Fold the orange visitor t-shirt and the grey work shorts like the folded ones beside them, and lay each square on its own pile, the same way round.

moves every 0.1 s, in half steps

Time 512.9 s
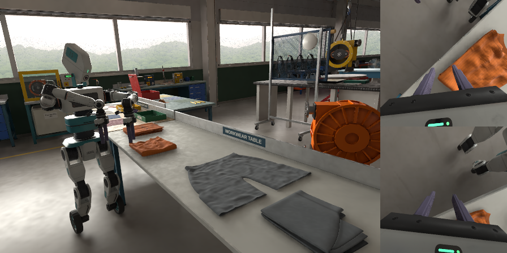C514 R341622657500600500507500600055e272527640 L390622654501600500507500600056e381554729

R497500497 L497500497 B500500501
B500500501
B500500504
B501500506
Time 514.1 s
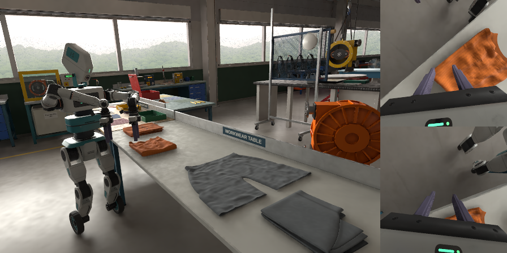C514 R347622662501600501500499600055e280527640 L396622663501600501500499600056e382554736

B501500516
B501500516
B501500517
B501500517
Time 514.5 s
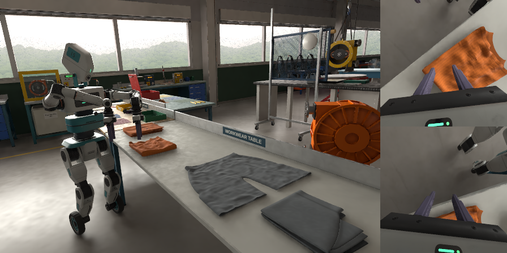C514 R352622666501600501495499600055e286527640 L401622669501600501495499600056e383554742

B501500517
B501500517
B501500518
B501500518
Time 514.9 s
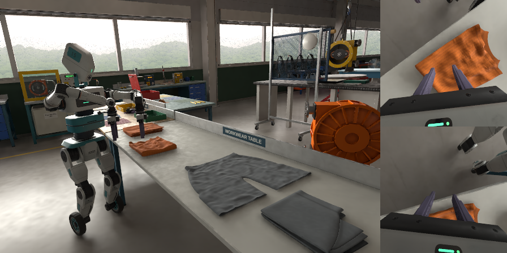C514 R357622670501600501489499599055e292527641 L405622676501600501489499599056e383554748

B501500517
B501500516
B501500516
B501500515
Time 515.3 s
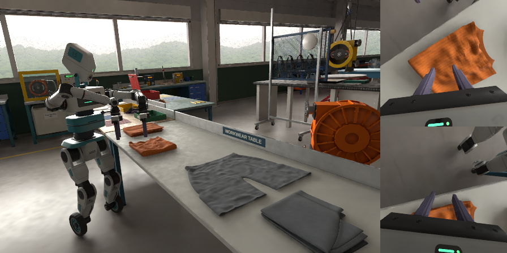C514 R361622675501600501484499599055e298527642 L409622683501600501484499599056e384554753

B501500514
B501500513
B501500513
B501500511
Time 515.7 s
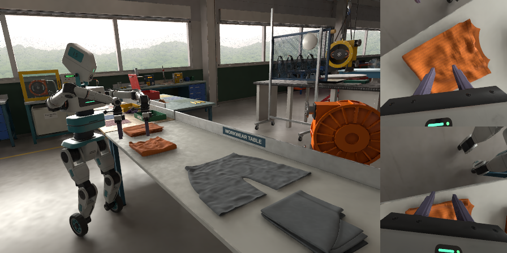C514 R364622678501600501480499598055e302527643 L412622688501600501480499598056e384554758

B500500510
B500500509
B501500507
B501500506
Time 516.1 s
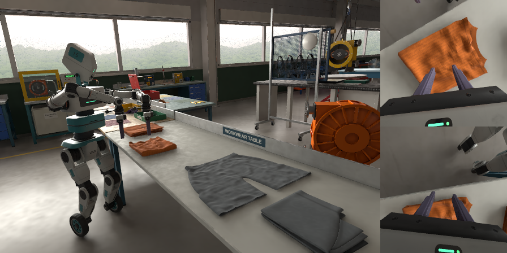C514 R366621681501600501478500597055e305527644 L413622692501600501477499597056e383554761

B500500504
B500500503
hold
hold
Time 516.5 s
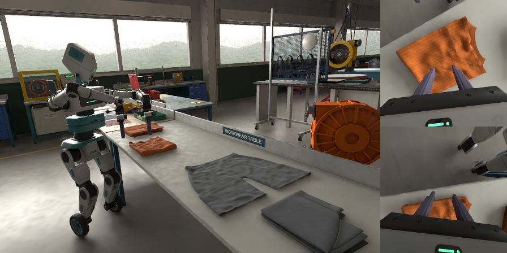C514 R367622682501600501477499597055e306527644 L414622693501600501476499597056e383554762

hold
hold
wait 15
B500500498
B500500490
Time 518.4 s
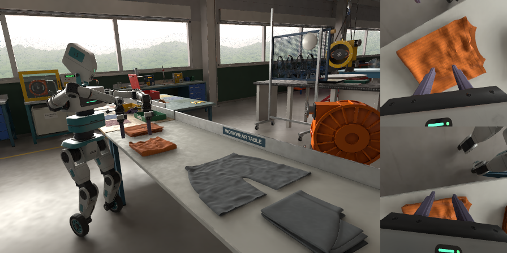C514 R367622681501600501477499597055e306527644 L414622693501600501477499597056e383554761

B500500476
R499500498 L499500498 B500500461
B500500449
R499500498 L499500498 B500500439
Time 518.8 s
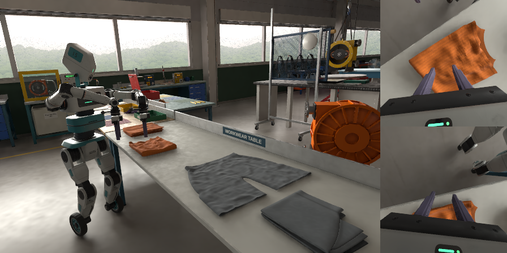C514 R359622671501600501487499599055e295527641 L407622678501600501487499599056e384554749

L499500498 B500500432
B500500429
B500500429
B500500433
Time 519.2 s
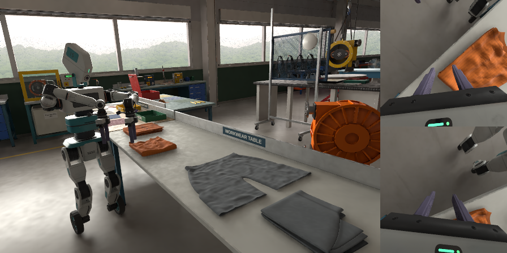C514 R341622654501600501509499600055e272527638 L389622650501600501509499600056e382554724

B500500440
B500500451
B500500463
B500500477
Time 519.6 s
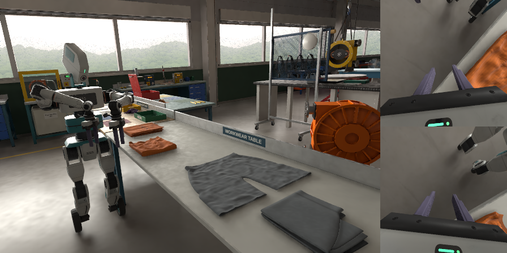C514 R325622644501600501524499597055e255527638 L373622632502600501524499597056e377554707

R502500500 L503500503 B502500491
B511500499
R504500501 B526500501
B540500501
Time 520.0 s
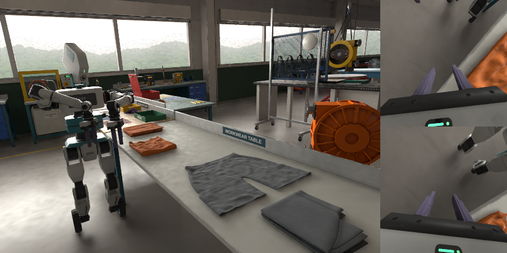C514 R327621639501600500526500597055e256527634 L374621627502600500526500597056e380554701

B547500500
R500502498 B544500500
B533500500
B517500500
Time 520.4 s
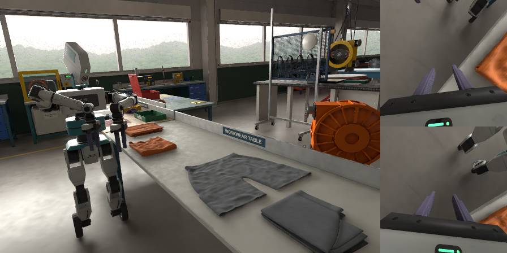C514 R336622622501600501526499597055e265527619 L384622610501600501525499597056e389554685

B504500503
B498500512
B498500523
L504500501 B499500534
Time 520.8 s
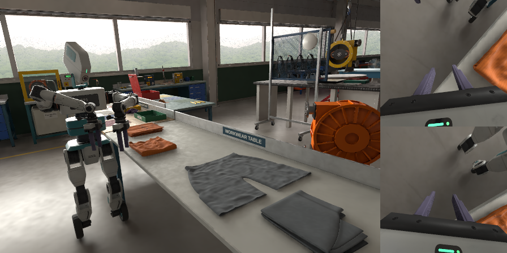C514 R340621624501600500522499598055e270527617 L387621614501600500522499598056e390554688

B500500543
R501500502 B501500552
L502500500 B501500560
B500500566
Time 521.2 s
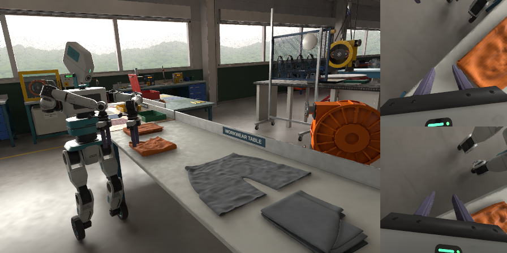C514 R355622634501600501507499600055e287527617 L404621631501600501507499600056e395554706

L501500502 B500500571
B500500575
B500500578
R502500500 B500500578
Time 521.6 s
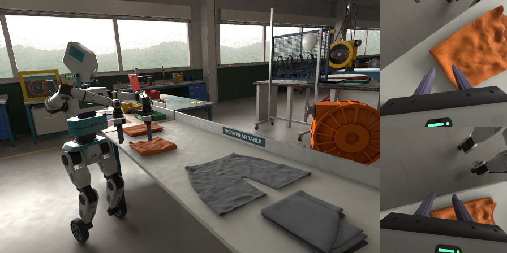C514 R374622653500600501484499599055e311527621 L422622662501600501484499599056e397554732

B500500577
B500500575
B500500571
B500500565
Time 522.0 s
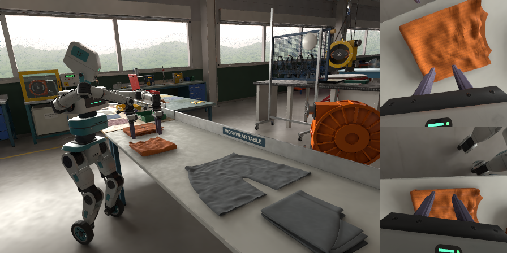C514 R388622677500600501462499592055e334527631 L433621696501600501462500592056e392554759

B500500559
R499500498 B500500551
B500500542
L499500498 B500500532
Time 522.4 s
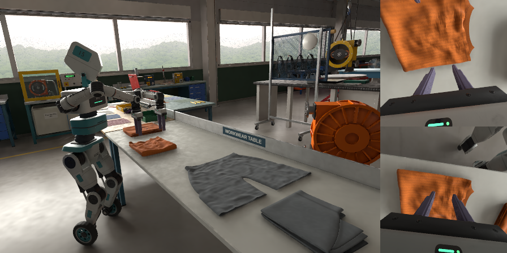C514 R394622694500600501448500585055e349527640 L436622720501600501448500585056e385554776

B500500522
B500500511
R499500498 L501500496
hold
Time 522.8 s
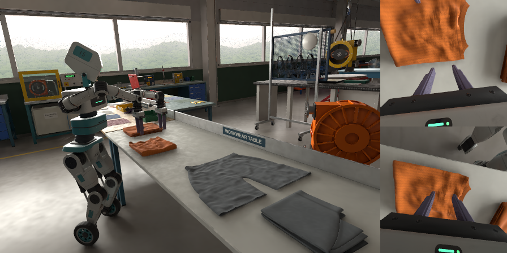C514 R395622699500600501444500583055e352527643 L436622726501600501444499583056e383554780

R500500498
hold
hold
hold
R493502504 L493502503
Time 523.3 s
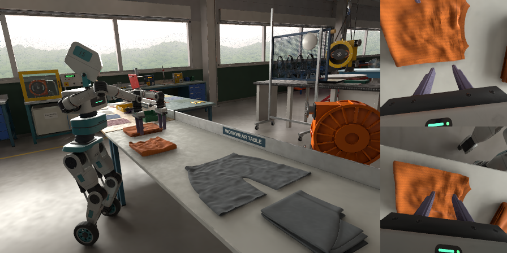C514 R395622698500600501444499583055e352527642 L436622726501600501444499583056e383554779

R486506509 L486506507
R474512516500502500500 L478512513500502500500
R464518522 L471518518500504502500
R460524523500504500500 L467524519
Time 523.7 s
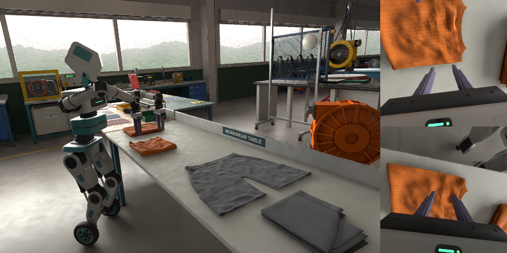C514 R390624702500600501445499584055e352527643 L431624728501600501445499584056e383555786

R460528521 L467528517498504501500
R464532520500504502500 L470534516
R467534517498504501503 L473536512500504500503
R473538510 L477538509
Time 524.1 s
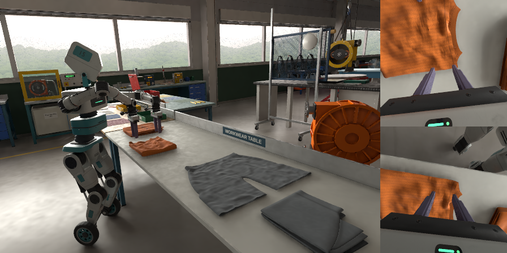C514 R382631706500600500448500585055e353528647 L424631732500600500448500585056e382559794

R476540507500502500500 L480538508500502502500
R481540504 L485540505
R487540503 L489540504e496516507
R491532502 L493532503e497508505
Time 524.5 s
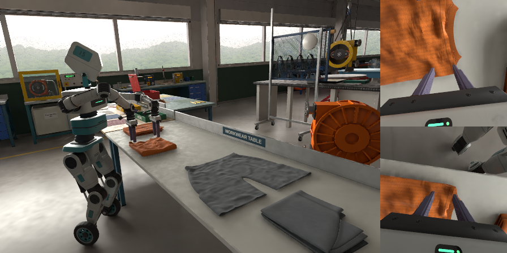C514 R378640707500600500449500586058e355531649 L421640733500600500448500586059e381563796

R496520499 L496522501
R498508500
hold
R500500500 L500500500
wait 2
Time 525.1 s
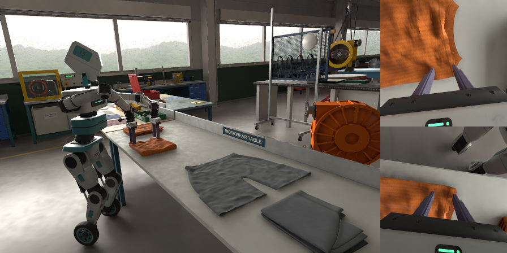C514 R377643707500600500448500586058e355532649 L420643733500600500448500586059e381564796

R500504498 L500504500
R503510497 L502510499
R503514495 L503514497
R504516493 L503516495
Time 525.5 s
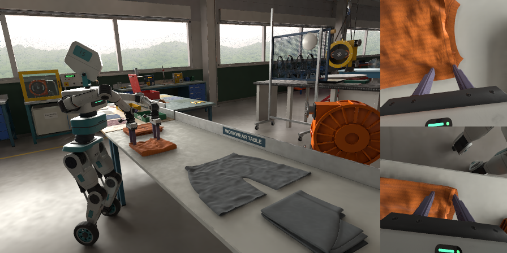C514 R377645706500600500448500586058e356533649 L421645732499600500448499586059e381565795

R503514495500500500497 L503514495499500498497
R503512497500500500509 L503512497
hold
L500502500500500500496
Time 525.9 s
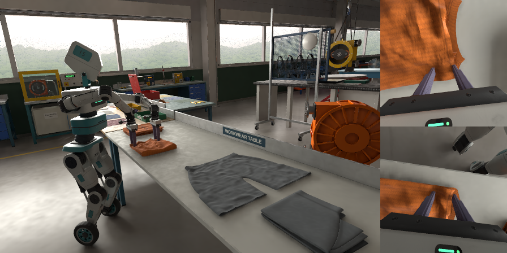C514 R378647705500600500448500586057e356535649 L421647732501600500448501586055e381566794

hold
L500502500500500500503
hold
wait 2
R500502498 L500502500
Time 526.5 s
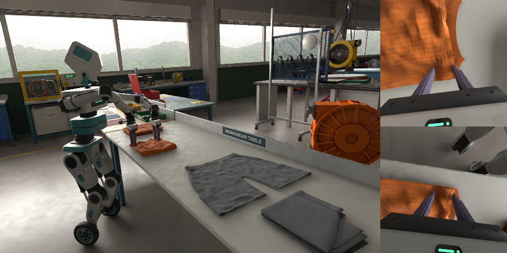C514 R378647706500600500448500586057e356535649 L421647732501600500448501586058e381566795

R500504498 L500506500
R500506500 L500508500
L500508500
R500504500 L500508500
R500506498 L500508500
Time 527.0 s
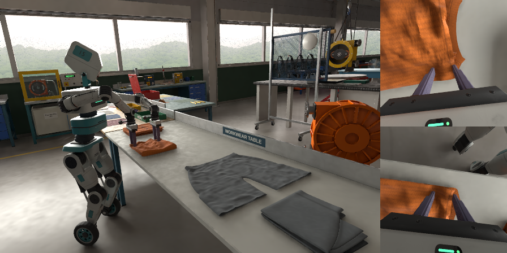C514 R378647705500600500448500586057e356535649 L421647732501600499448501586057e381566794

L500510500
hold
R502506500
hold
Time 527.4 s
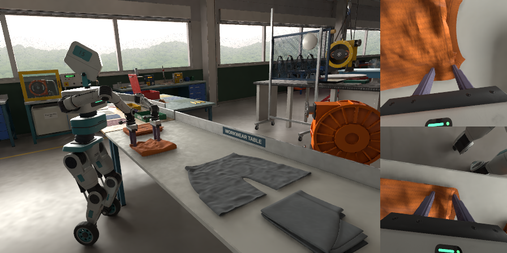C514 R378647706500600500448500586057e356535649 L421648732501600499448501586057e381567794

L500510500
R500506498
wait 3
R500508500
R502508499502500500496 L500512500501500502496
R503506497 L500510498
R503506495500500500490 L501510496500500500490
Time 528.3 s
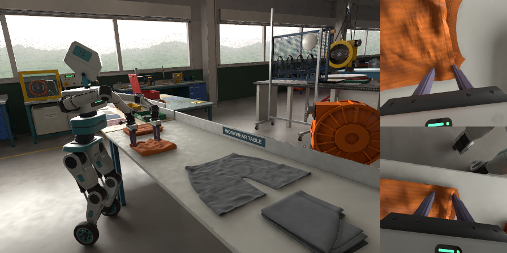C514 R378647705500600500449500586057e356536649 L421648732500600500448500586057e381567794

R503508495500500500490 L503512497500500500490
R503508495 L503510497501500502490
R501506496501500502497 L501510496501500502497
R503506495500500502493 L501512496500500500493
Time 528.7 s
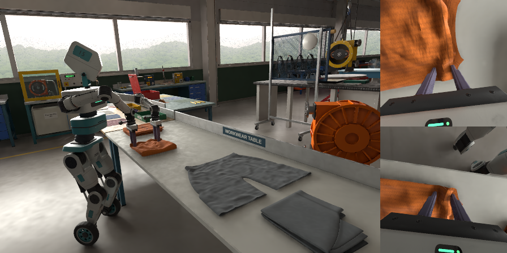C514 R379647704500600500449500586045e356536648 L422648731500600500448500586048e381567793

R503508495 L501510496
R501508496500500500496 L501510496500500502490
R503508495 L503512495
R503508495502498500495 L501512496502500500494
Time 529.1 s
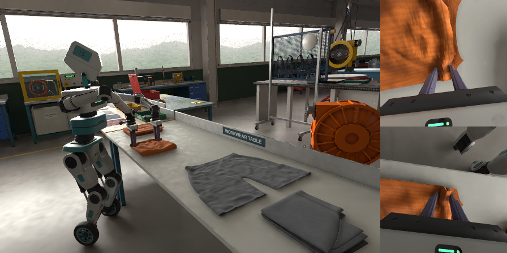C514 R379648704501600500449501586038e356536648 L422648730500600499448501586038e381567792

R503508495 L501512496
R503508495500500502495 L501512496500500502495
R504508493 L501512496500500502500
R503510495500500500494 L501512496502500500495
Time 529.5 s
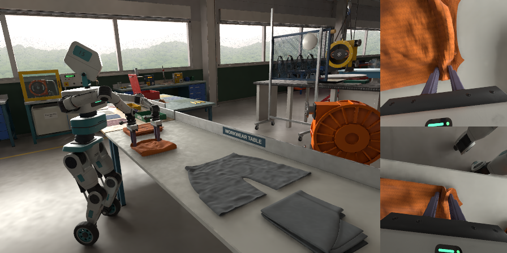C514 R380647703500600500448500586030e356536647 L423648729501600499448501586030e381567791

R504510493 L503512495
R502508492500500500495 L503510497500500502494
R504510493 L501510496
R504510493500500502494 L501512496500500500495
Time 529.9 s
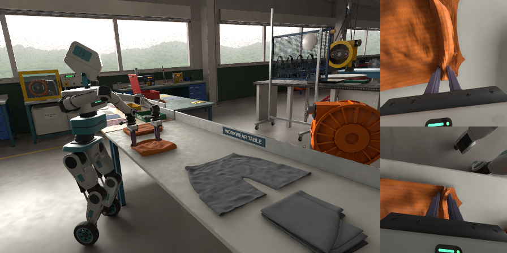C514 R380647702501600500448500586023e356536646 L423648728500600500448501586022e382567790

R504508493 L503512495
R504508491500500500490 L503512495500500502491
R504510491500500500490 L503510495500502502491
R502510490498500501493 L501510496500502500494
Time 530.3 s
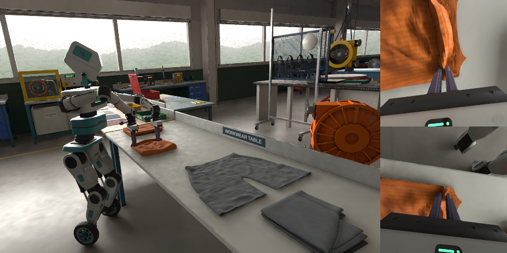C514 R381647702501600501448499586014e356536645 L424648727500600500449500586011e382567788

R502508492498500501493 L501512496500500500494
R501508494498500500494
R501508496500500500494
R501508496500500502494
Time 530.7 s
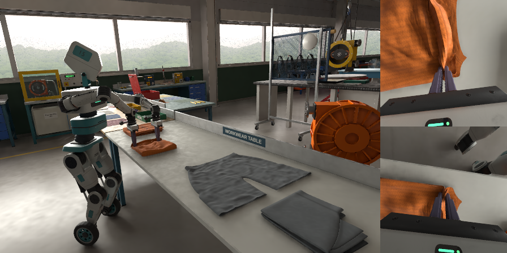C514 R381647701501600501448500586011e355536645 L424648727500600500449500586007e382567788

hold
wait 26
R501506496 L500508498
R501504496 L500506498
R501498496 L500500498
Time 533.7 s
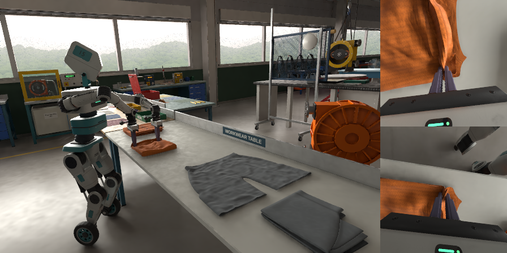C514 R381647701500600501448500586011e355536645 L424647727500600500449500586007e382567788

R501492496 L500494498
R500486498 L500488498
R500482498 L502482499
R500480498 L502478499
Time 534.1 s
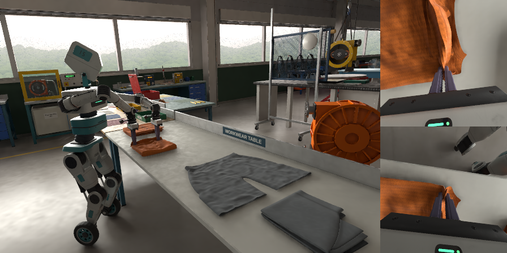C514 R381644700500600500448500586010e355534644 L424644727500600500449500586007e382566788

R500480498 L502478499
R500480500 L500480500
R500480500498500500500 L500482500
R500480500 L500480498
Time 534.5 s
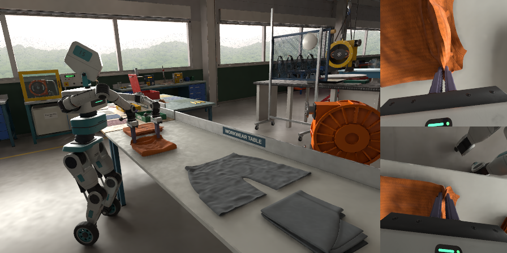C514 R381639700500600499448501586010e354531643 L424640727500600500449500586007e382564789

R500480500 L500480498
R500482498 L500482498
R500486498 L500484498
R500490500 L500490498
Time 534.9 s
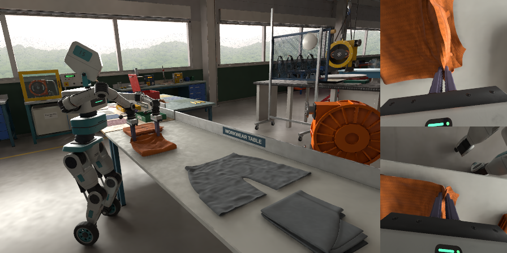C514 R381635700500600499448501586010e353529643 L424636726500600500449501586007e382562789

R500494500 L500494500
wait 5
R500500500
hold
hold
R500496500 L500496498
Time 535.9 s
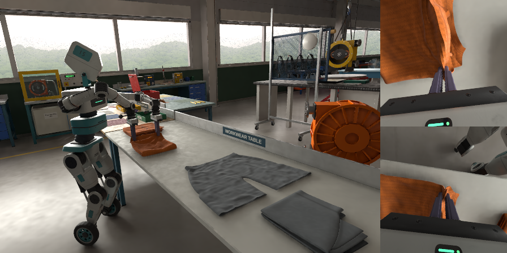C514 R381635700500600499448501586010e353529643 L424635726500600500449500586007e382562789

R502490499 L500492498
R503484497 L501484496
R503478497 L503478497
R501472496 L505470495
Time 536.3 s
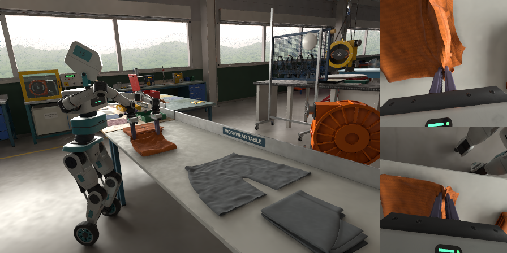C514 R382632700500600500448500586010e352527642 L425632726500600500449500586007e383560788

R501468494 L503466495
R503468495 L503466495501498502500
R505466495 L504466493
R503466495 L504466493500500500500
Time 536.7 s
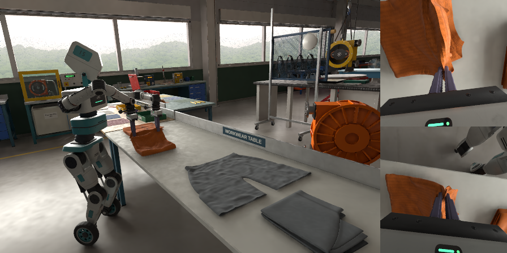C514 R383624698500600500448501586010e350524640 L426625724499600500448499585007e383557786

R504466493 L503466495
R503466495500502500500 L503466495
R503468495 L504466493
R503468495e495496497 L504468493e501476488
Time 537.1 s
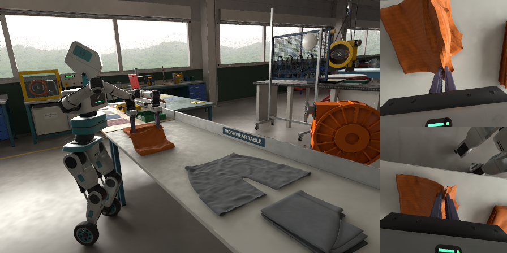C514 R383617697500600500449500586010e348521638 L427617723500600500448500585007e383554784

R504468493e487482495 L503468495
R503470495502500500500 L503470495
R503476497 L503476497
R502484499 L503484497
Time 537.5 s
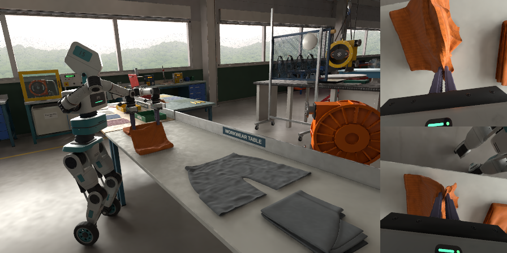C514 R384611696500600500449500586010e346518636 L427611722500600500448500585007e383549782

R502490499 L502490499
hold
hold
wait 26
L500498500
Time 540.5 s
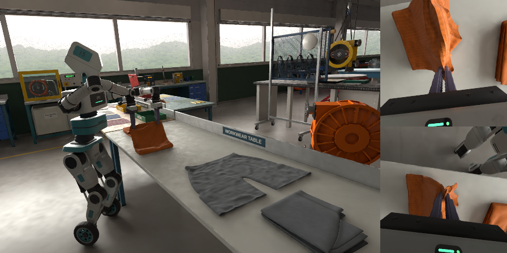C514 R384610696500600500449500586010e345518636 L427610722500600500448500586007e383549782

R500498498 L500496500
R500494498 L500494498
R501490496 L501492496
R503486495 L501488494
